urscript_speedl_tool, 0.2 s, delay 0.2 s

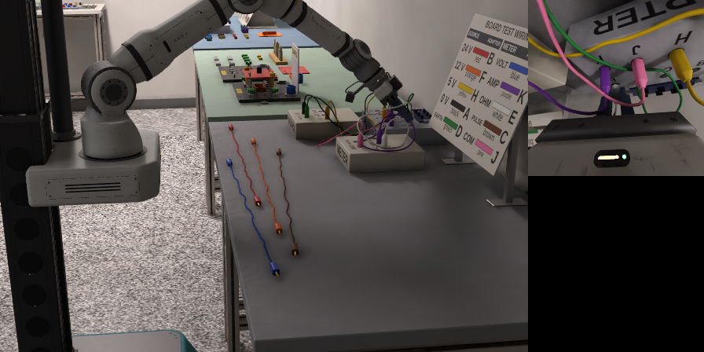R 392 515 2041, 67 74 -8, 13 -1 99, 13. Base. Camera 590, 0 32 95, 100 1 0

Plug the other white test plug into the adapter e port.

speedl(in_tool([-0.014, -0.004, -0.020, 0.00, 0.00, 0.00]), a=5)
rq_move(254)
set_base([0.000, 0.000, 0.00])
